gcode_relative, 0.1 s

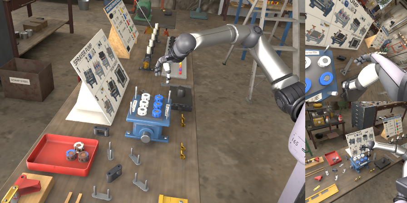R 507 -389 192, 1 0 -100, 29 -96 0, 62, tips 13 2 104, 20 77 105, 5 77 105, -8 34 55. Base. Camera 806 553 677, -23 -82 -52, -97 22 8

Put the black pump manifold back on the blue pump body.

G91 G1 X-17.5 Y-14.7 Z-0.5 A0.0 B0.2 C0.3 S62.2
